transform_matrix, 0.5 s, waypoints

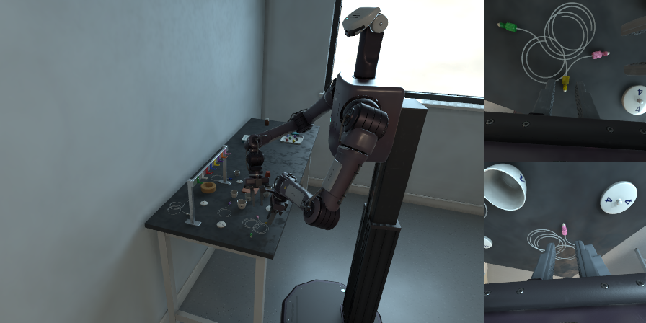R 412 -68 66, -13 42 -90, -93 -36 -4, 28. L 349 -9 27, 30 4 -95, 12 -99 0, 28. Base. Camera 291 1145 885, 14 -88 -44, -99 -16 1
right matrix: 0.341 -0.931 -0.130 0.412 -0.830 -0.363 0.422 -0.068 -0.440 -0.036 -0.897 0.066; gripper: 0.028
left matrix: 0.945 0.123 0.302 0.349 0.116 -0.992 0.040 -0.009 0.304 -0.002 -0.953 0.027; gripper: 0.028
base: 0.000 0.000 0.000

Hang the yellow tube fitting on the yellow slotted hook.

right matrix: 0.341 -0.931 -0.130 0.412 -0.831 -0.363 0.422 -0.068 -0.440 -0.036 -0.897 0.066
left matrix: 0.945 0.122 0.302 0.353 0.117 -0.992 0.037 -0.008 0.304 0.000 -0.953 0.015
